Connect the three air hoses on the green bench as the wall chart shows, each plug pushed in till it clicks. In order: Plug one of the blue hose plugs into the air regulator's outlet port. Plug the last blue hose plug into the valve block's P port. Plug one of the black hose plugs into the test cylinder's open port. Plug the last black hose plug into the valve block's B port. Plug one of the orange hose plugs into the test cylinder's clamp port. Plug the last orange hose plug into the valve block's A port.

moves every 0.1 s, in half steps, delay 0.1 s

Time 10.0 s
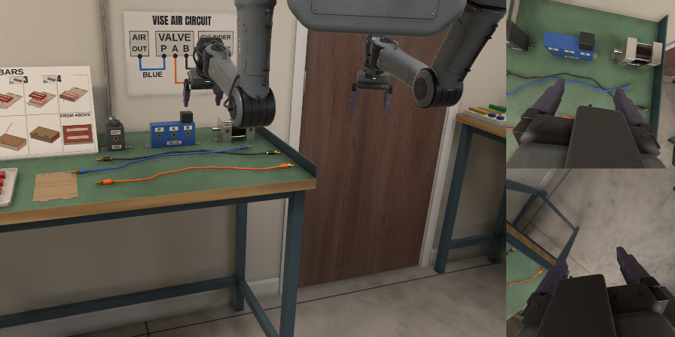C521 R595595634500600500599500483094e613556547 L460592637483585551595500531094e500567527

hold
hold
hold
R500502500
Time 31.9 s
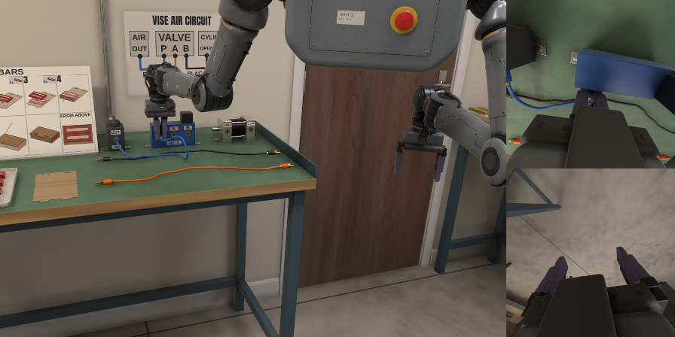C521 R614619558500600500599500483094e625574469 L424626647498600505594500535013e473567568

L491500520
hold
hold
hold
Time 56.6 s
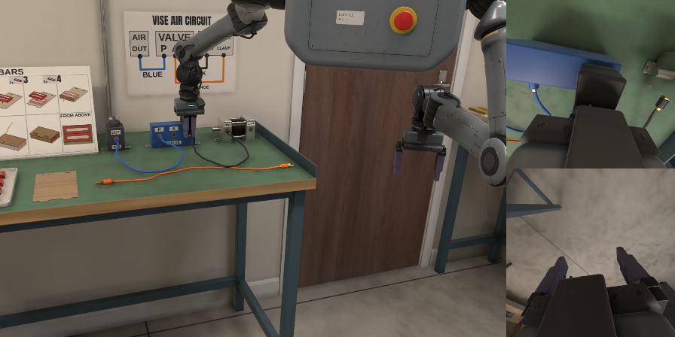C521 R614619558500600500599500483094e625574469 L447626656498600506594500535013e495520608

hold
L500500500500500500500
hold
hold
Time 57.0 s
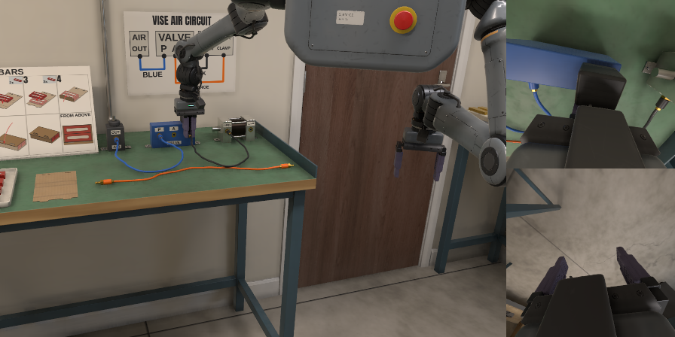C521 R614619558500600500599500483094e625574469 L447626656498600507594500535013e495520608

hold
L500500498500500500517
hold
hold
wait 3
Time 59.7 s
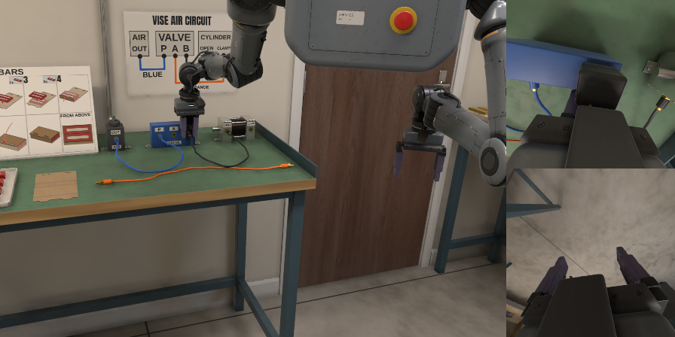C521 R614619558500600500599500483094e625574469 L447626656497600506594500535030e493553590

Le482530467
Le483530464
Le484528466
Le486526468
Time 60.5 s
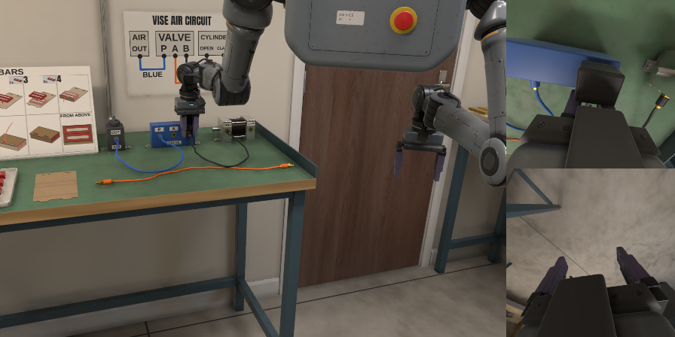C521 R614619558500600500599500483094e625574469 L447624656497600506594501534030e486565576

L543452468504526501500
L571460453504540501500
L593476443506552499500
L605488441506558499500
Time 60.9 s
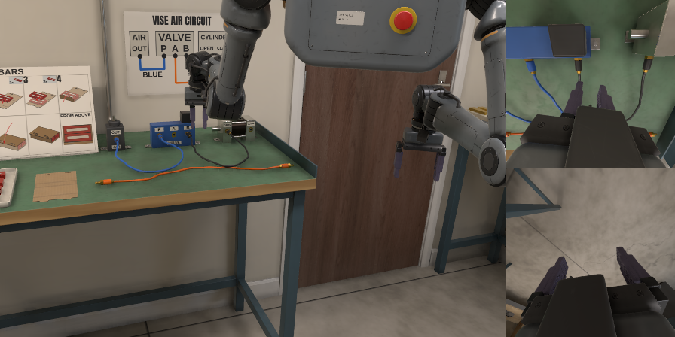C521 R614619558500600500599500483094e625574469 L459614648498599510599501511030e483572564

L611498442504558499500
L612504443502558498500
L612508443502558498500
L614512443500558498500e522514443
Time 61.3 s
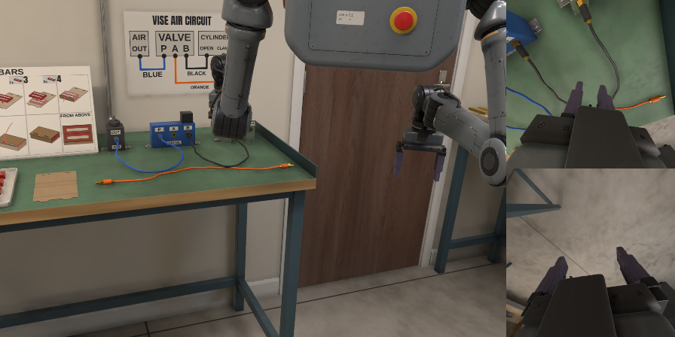C521 R614619558500600500599500483094e625574469 L483614635504599513594500467030e488579546

L614516443496558501500
L610520446496558503500
L608524446496558503500
L603526449496554503500
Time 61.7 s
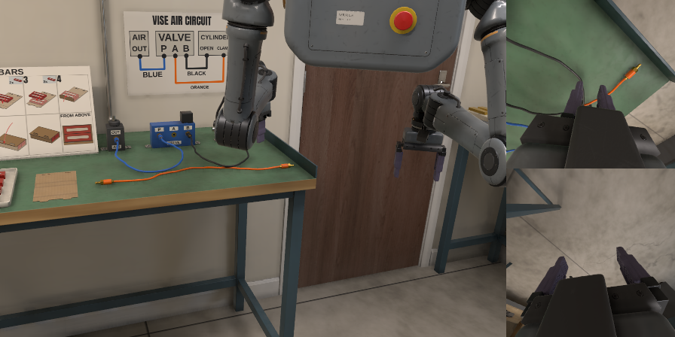C521 R614619558500600500599500483094e625574469 L508618623507599508571501429030e491582535

L588528456496550503500
L567526466496542503500
L544524476498528502500
L526516487498516500500
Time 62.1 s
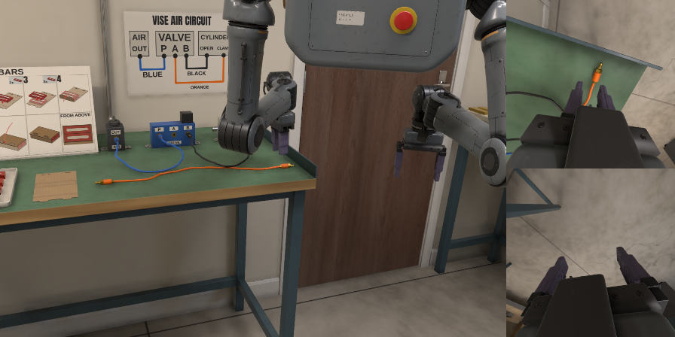C521 R614619558500600500599500483094e625574469 L525624614506600503542500409030e494582529

L511508494
hold
L498500500500500500500
hold
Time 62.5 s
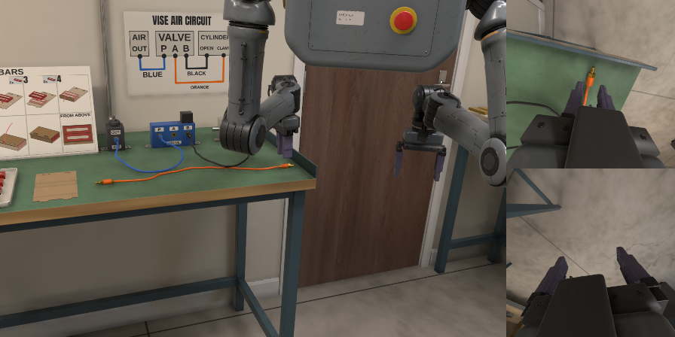C521 R614619558500600500599500483094e625574469 L527625612507600502538499407030e495582528

L500506502500502500500
L502518502500504500500
L502530502500506500500
L502536502500508500500
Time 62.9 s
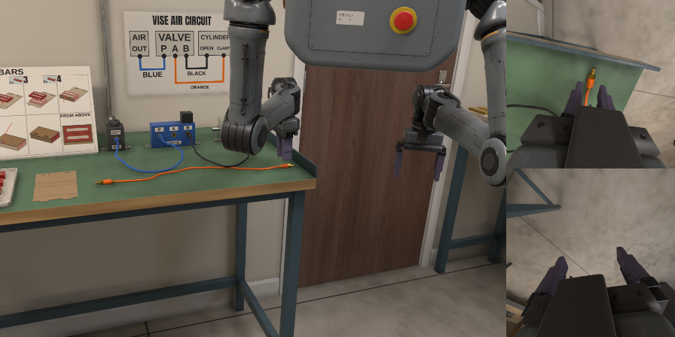C521 R614619558500600500599500483094e625574469 L528628613506600502536499407030e496582528

L502534502502508500500
L502528500
L500518498
hold
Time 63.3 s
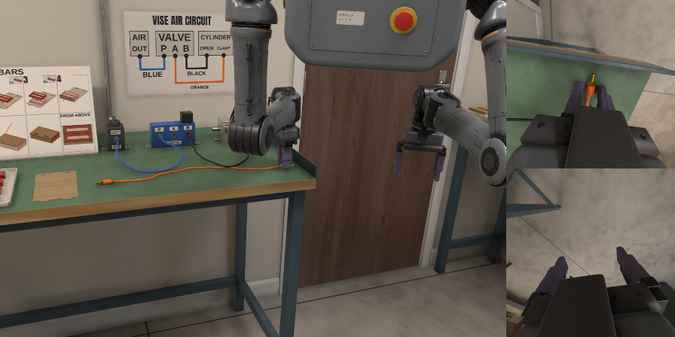C521 R614619558500600500599500483094e625574469 L528635613507600502532500405030e500582526

hold
L500500500500500500470
hold
hold
hold
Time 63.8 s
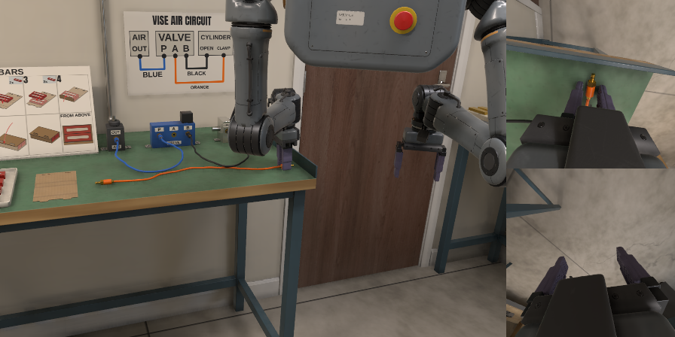C521 R614619558500600500599500483094e625574469 L528635613507600502532500405023e500582526

hold
hold
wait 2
L499486504500496500500
L495470509500490498500
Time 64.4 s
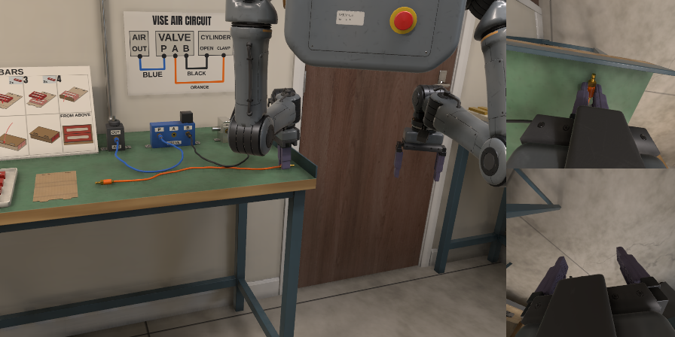C521 R614619558500600500599500483094e625574469 L528635613507600502532500405013e500582526

L492458522502478498500
L488454537501466496500
L481454552501456496500
L475456563503448495500
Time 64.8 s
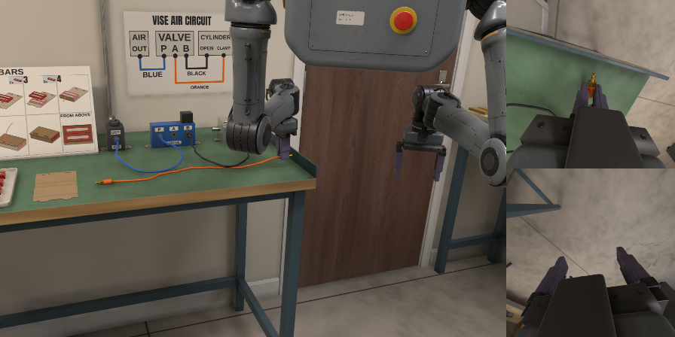C521 R614619558500600500599500483094e625574469 L526627617508600504547500412013e499582530

L472464570504446497500
L472470572504446497500
L471476576502444500500
L469482577502444500500
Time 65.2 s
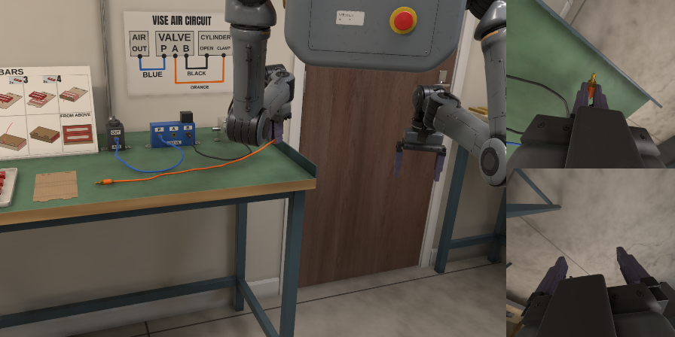C521 R614619558500600500599500483094e625574469 L520619632508599510578500437013e498581543

L467486577502446500500
L469492575500446500500
L469500575498446500500
L467508577496446503500e519460582
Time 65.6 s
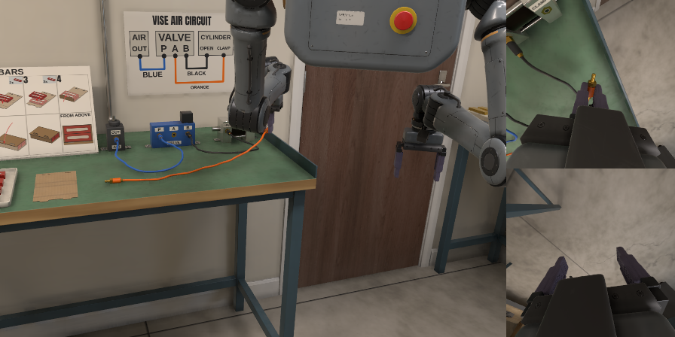C521 R614619558500600500599500483094e625574469 L513616649504599512597499475013e499576558

L468518573496446501500e531452582
L472524568496446501500e540448574
L479530553496454501500e535452561
L486532537496466501500
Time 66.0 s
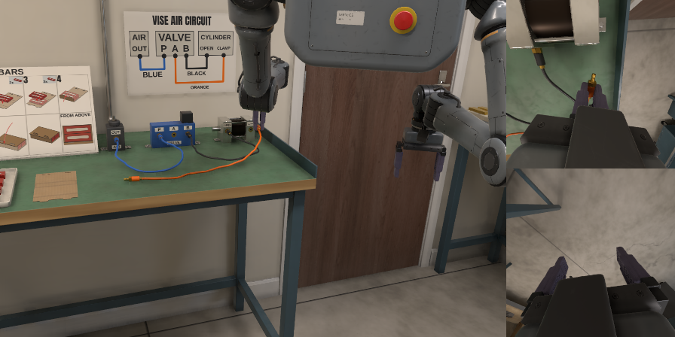C521 R614619558500600500599500483094e625574469 L506620665499600509599500517013e505566575

L492526522498480500500
L494516513498490500500
L497510507
hold
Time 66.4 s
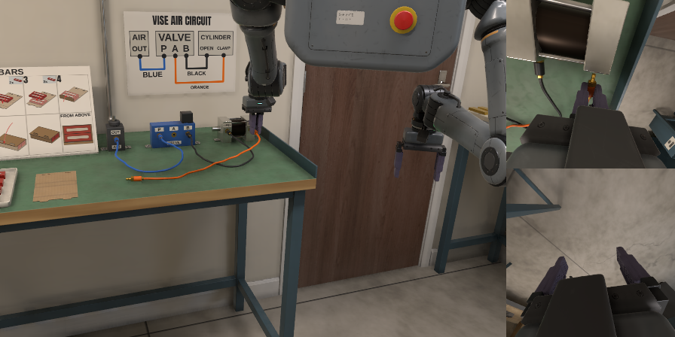C521 R614619558500600500599500483094e625574469 L504625671497600506594501534013e510559583

hold
hold
hold
hold
L499500504
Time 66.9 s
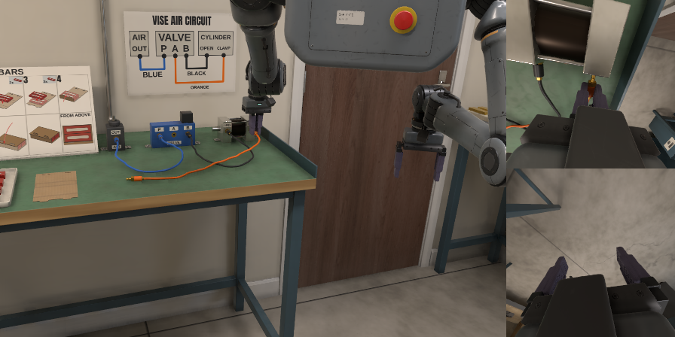C521 R614619558500600500599500483094e625574469 L504626671497600506594501535013e510559584

L497500509
L496498511
L496498511
L495500509
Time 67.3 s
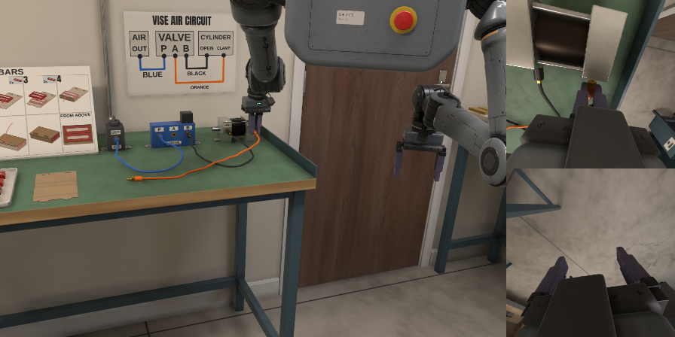C521 R614619558500600500599500483094e625574469 L503626673497600506594501534013e510557585

L495500509
L495500509
L496500511
L496500513
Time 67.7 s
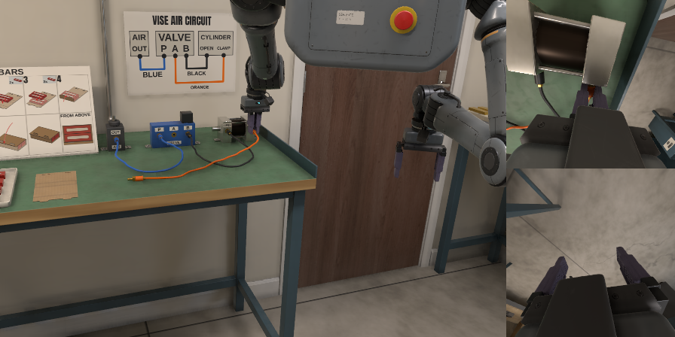C521 R614619558500600500599500483094e625574469 L503626675497600506594501535013e510555587

L496500513
L494500513502500500500
L495500517
L493500519502500500500
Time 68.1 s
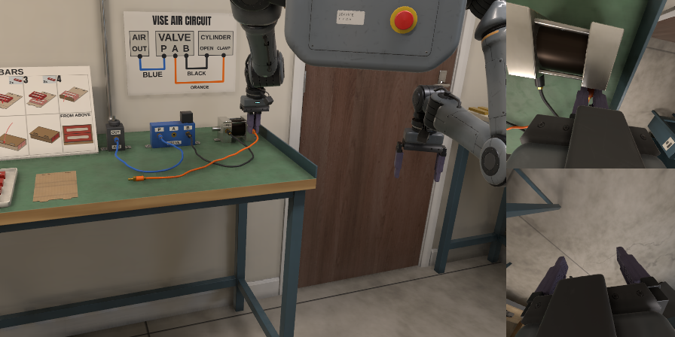C521 R614619558500600500599500483094e625574469 L502626676498600505594500535013e509554589

L491500520
L495500515
hold
hold
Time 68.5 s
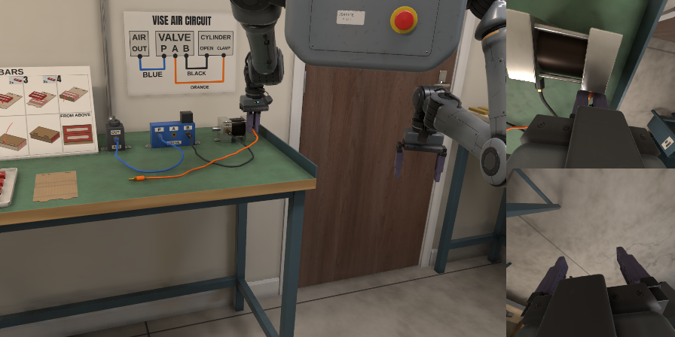C521 R614619558500600500599500483094e625574469 L502626677498600505594500535013e509552590

L496498511
L497498507
L500498502
L502498498
hold
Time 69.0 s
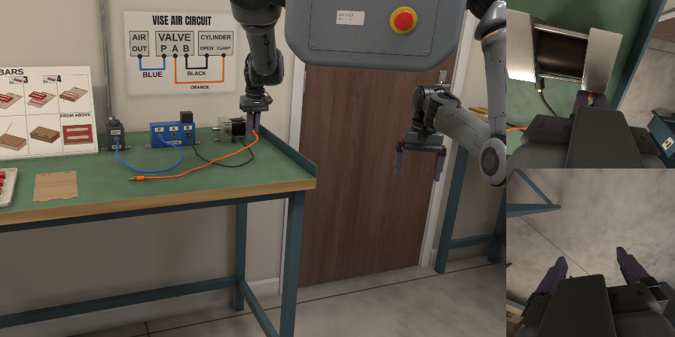C521 R614619558500600500599500483094e625574469 L502626677498600506594500535013e509553589

L502498498
hold
hold
L500500500
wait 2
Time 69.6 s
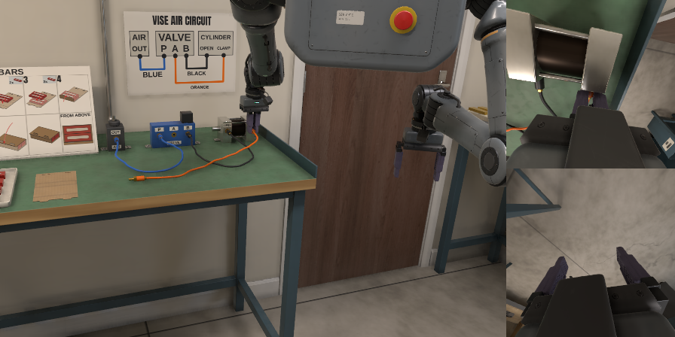C521 R614619558500600500599500483094e625574469 L502626677498600506594500535013e509554589

hold
L500500498500500500517
hold
hold
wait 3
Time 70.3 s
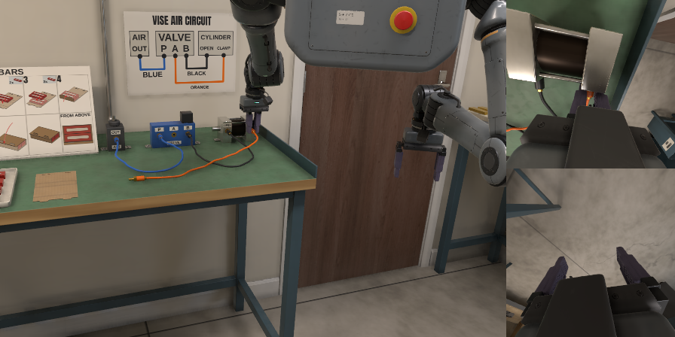C521 R614619558500600500599500483094e625574469 L502626677498600506594500535025e509554589

hold
Le488514490
Le478522482
Le476522482
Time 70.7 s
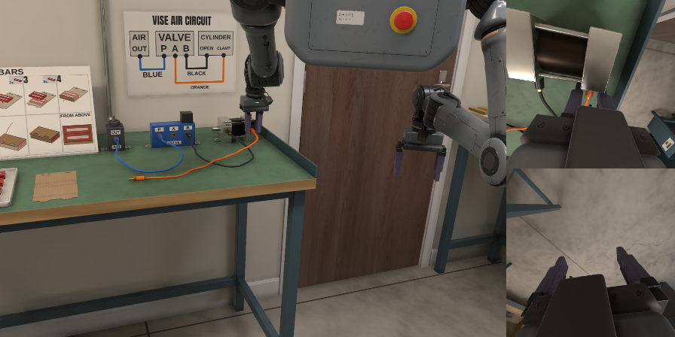C521 R614619558500600500599500483094e625574469 L502626677498600506594500535030e508555588

Le479518485
Le479516487
Le482512489
Le481508493
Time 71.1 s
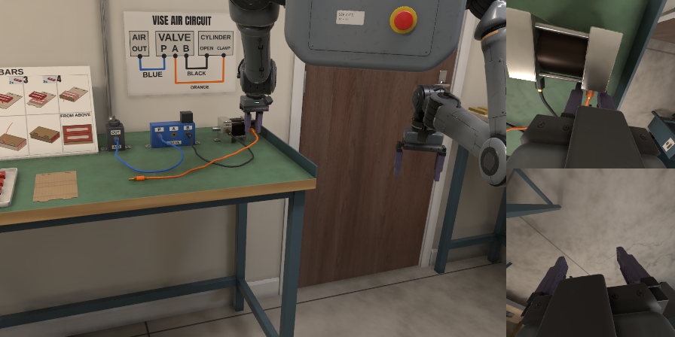C521 R614619558500600500599500483094e625574469 L502626677497600506594500535030e504559584

Le481506495
hold
L500498500e484502499
L501482496500498500500
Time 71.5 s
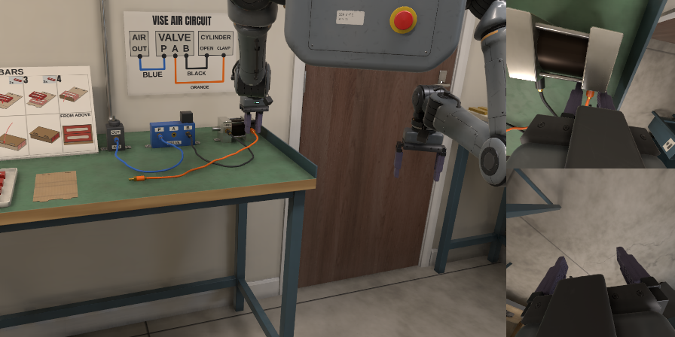C521 R614619558500600500599500483094e625574469 L502626676497600506594500535030e500560583

L496464487500494500500
L485454464502486500500
L467456441502476500500
L447470420502468502500
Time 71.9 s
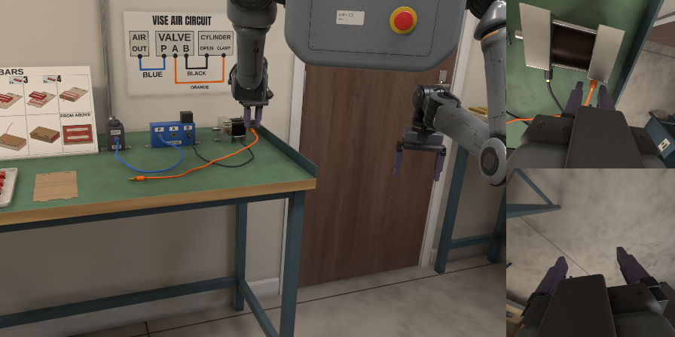C521 R614619559500600500599500483094e625574469 L501619673497600507592500540030e498564578

L433480410503464504500
L426490405503460504500
L422496404503460504500
L422500404502460502500
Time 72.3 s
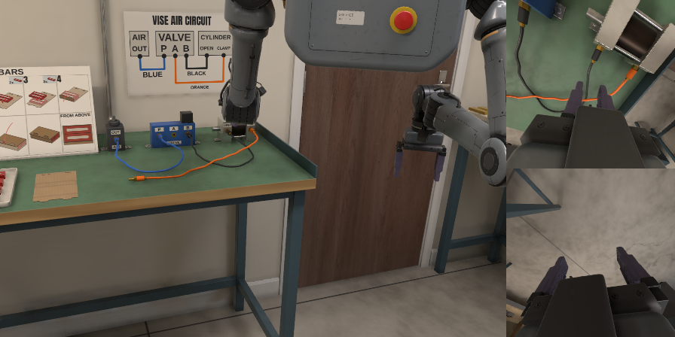C521 R614619558500600500599500483094e625574469 L487614654493599509578500563030e492575560

L422502406502460502500
L420504407500460502500
L421506408498460502500
L421508408498460502500
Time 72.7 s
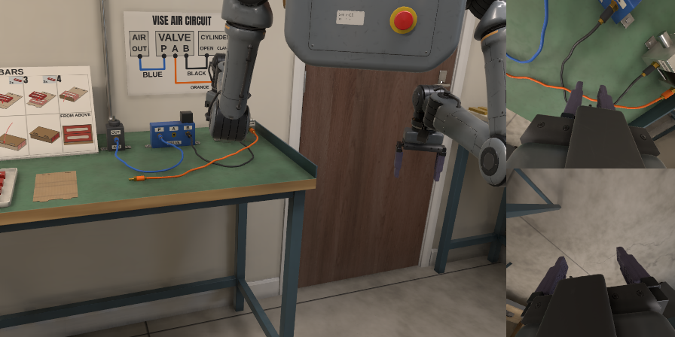C521 R614619558500600500599500483094e625574469 L470614633489599508555499583030e486580541

L421508408498460500500e496504434
L423510408498460498500e506504442
L423512410500460498500
L421514410499460496500
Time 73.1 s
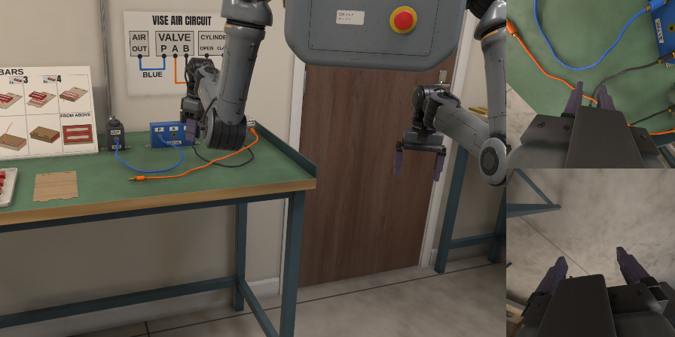C521 R614619558500600500599500483094e625574469 L453615613488599503528500596030e485581527

L421516410497460496500
L423518412497460496500
L424520414499462496500
L433524422500464498500
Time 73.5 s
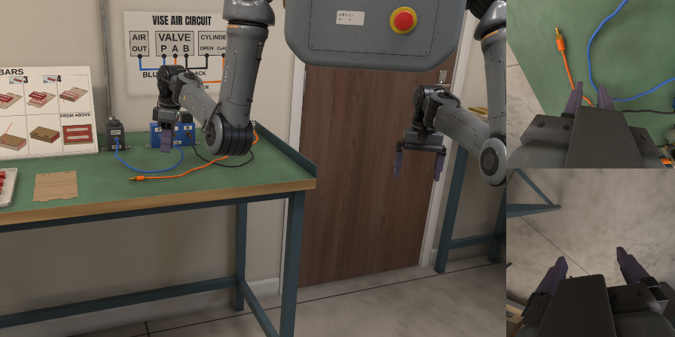C521 R614619558500600500599500483094e625574469 L435619593491600500497500600030e488581519

L446526435500468498500
L459522454500476498500
L475518472500484498500
L488510488500492500500
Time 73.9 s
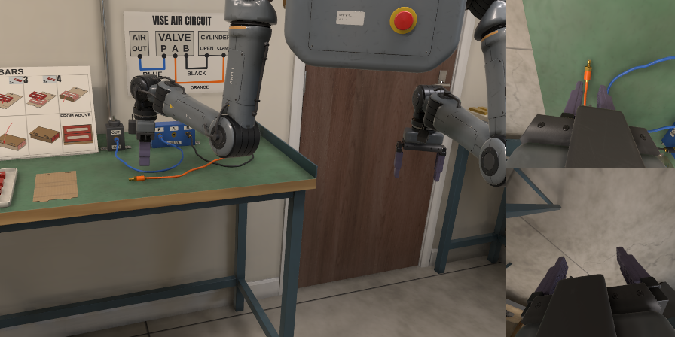C521 R614619558500600500599500483094e625574469 L423624579493600498474500596030e491582518

hold
hold
L500500500
L500502500
L500512498
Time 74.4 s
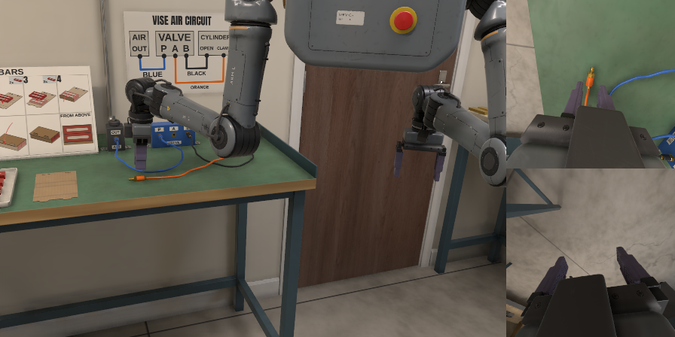C521 R614619558500600500599500483094e625574469 L421625577494600498470500595030e491582518

L500524498500498500500
L500534498
L500538498500498500500
L500532500500498500500
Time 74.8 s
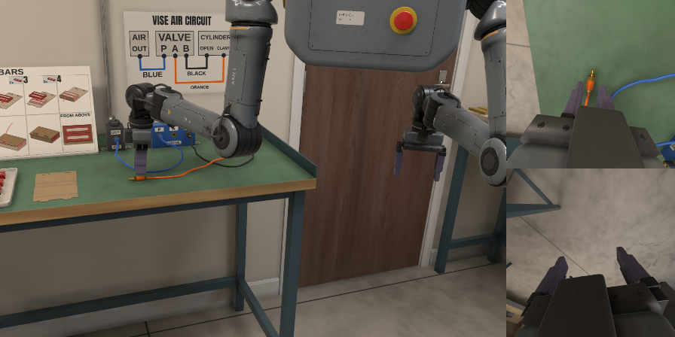C521 R614619558500600500599500483094e625574469 L421630577494600498469500595030e492582519

L500522500
L500512500
hold
hold
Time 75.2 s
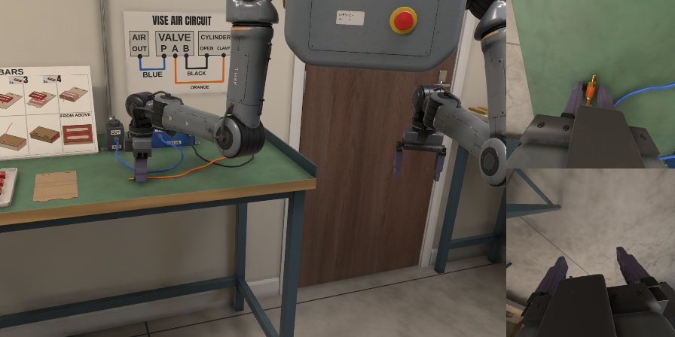C521 R614619558500600500599500483094e625574469 L421635576494600498468500595030e493582520

L500498500500500500470
hold
hold
hold
hold
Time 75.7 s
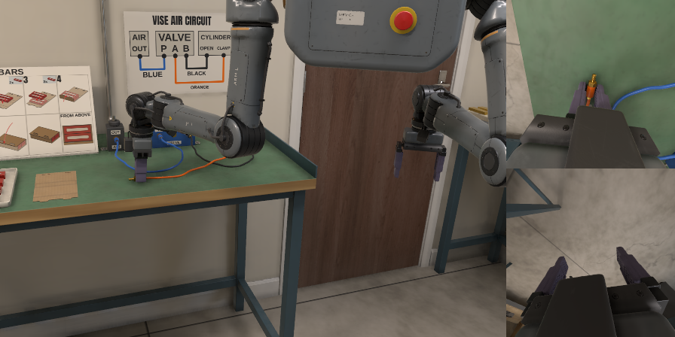C521 R614619558500600500599500483094e625574469 L421635576494600498468500595014e494582520

hold
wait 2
L501486506500504502500
L504470511500508502500
L509458527498520502500
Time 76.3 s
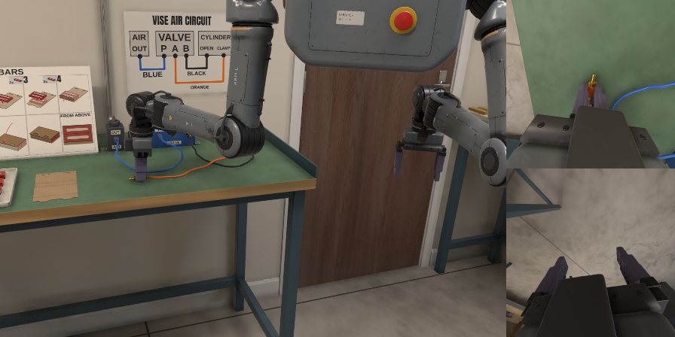C521 R614619558500600500599500483094e625574469 L421634577493600498470500595013e493582520

L514452544499532504500
L519454564499542504500
L524460575499550504500
L525464585501554504500
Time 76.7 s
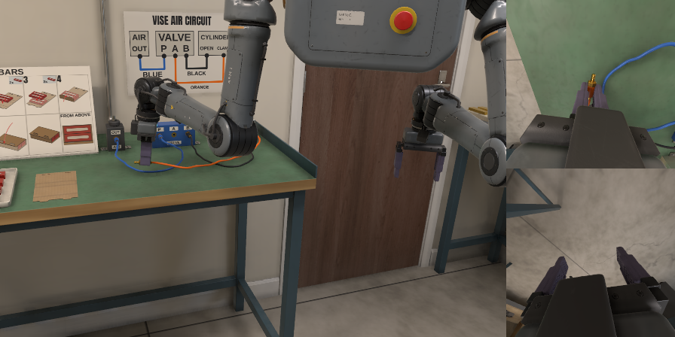C521 R614619558500600500599500483094e625574469 L425624586490599498492501600013e489582519

L528470586503554504500
L528478586502552502500
L526482589500552502500
L526486591500552500500
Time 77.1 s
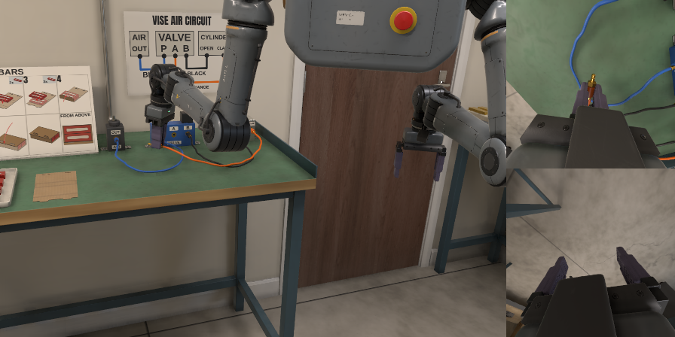C521 R614619558500600500599500483094e625574469 L430618605487599504532500595013e485581528

L526492591502554498500
L524498589499554496500
L522506590497552496500
L516516589497552496500
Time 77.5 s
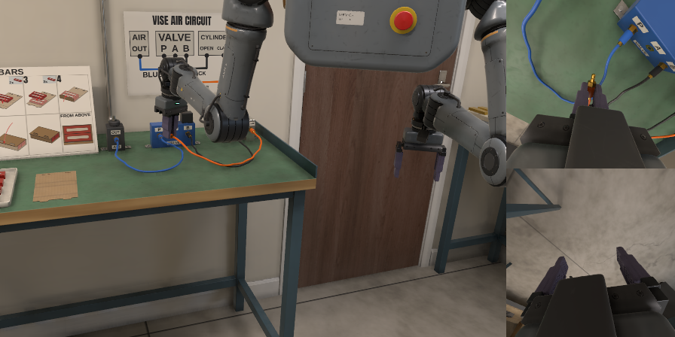C521 R614619558500600500599500483094e625574469 L436616625491599508568500574013e484579543

L509524584497550496500
L503530564497542496500
L496532547498534498500
L493528528498520498500
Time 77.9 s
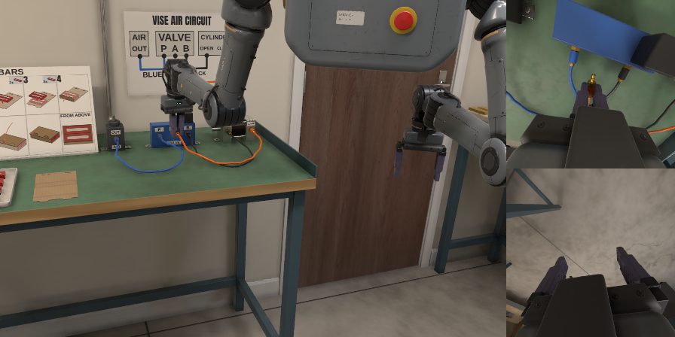C521 R614619558500600500599500483094e625574469 L438621642497600507590500544013e482574558

L495520515498510500500
L497510507
hold
hold
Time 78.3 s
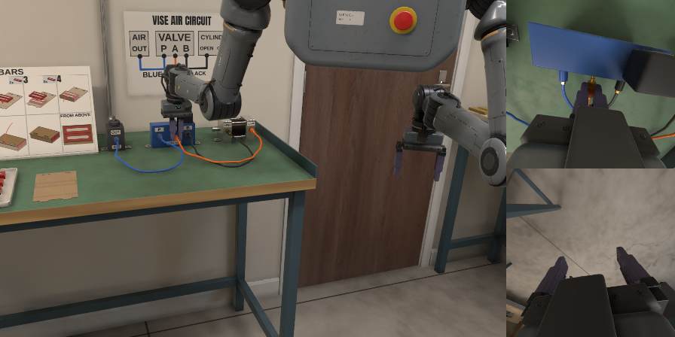C521 R614619558500600500599500483094e625574469 L437626647497600506594501534013e479572563

L500500502
L499500504
L497500509
L495500509
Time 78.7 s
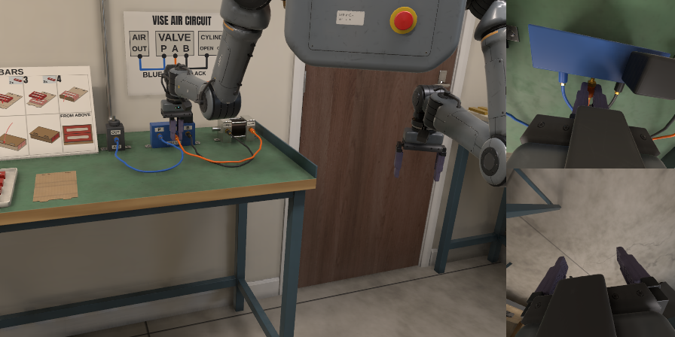C521 R614619558500600500599500483094e625574469 L437626647497600506594501535013e479571563

L495500509
L497500509
L497500509
L496498511
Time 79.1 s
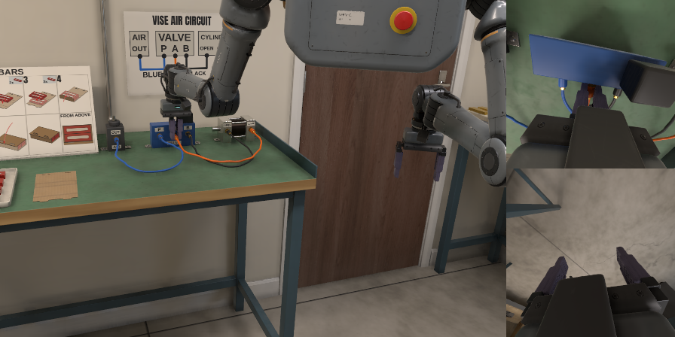C521 R614619558500600500599500483094e625574469 L436626649497600506594501535013e478570565

L496500513
L494500513
L496500513502500500500
L495500515
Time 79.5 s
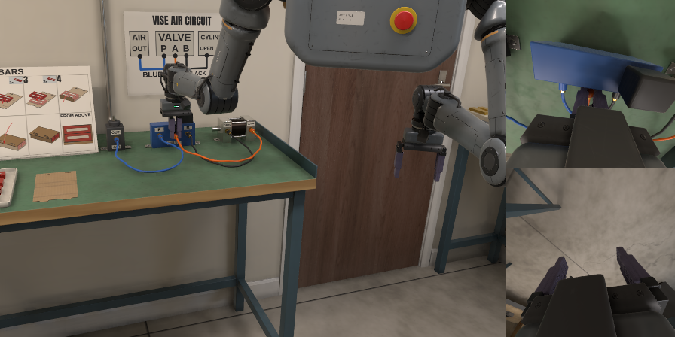C521 R614619558500600500599500483094e625574469 L436626651498600505594500534013e477569567

L493500518
L493500519
L493500519
hold
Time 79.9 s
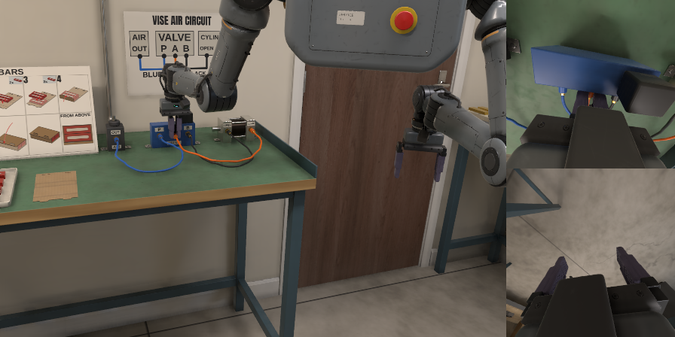C521 R614619558500600500599500483094e625574469 L435626652498600505594500535013e476568568

L493500518
hold
hold
L496500511
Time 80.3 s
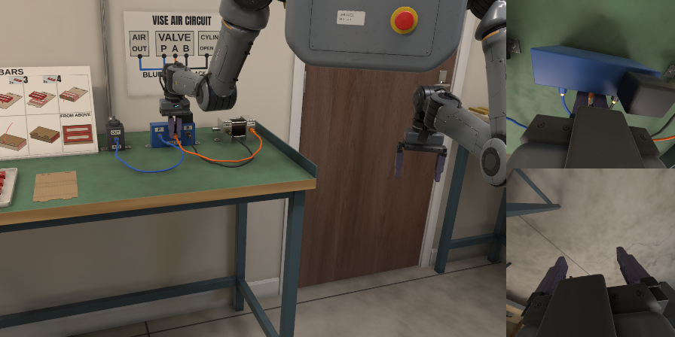C521 R614619557500600500599500483094e625574469 L435626652498600504594500535013e476567569

L497500507
R499498504 L498500502
L500500500
hold
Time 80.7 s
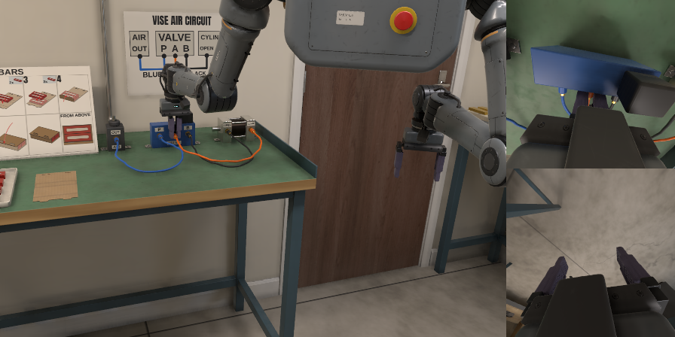C521 R614619558500600500599500483094e625574469 L435626652498600506594500535013e476568568

L502498500
hold
hold
L500500500
hold
hold
hold
L500500500500500500517
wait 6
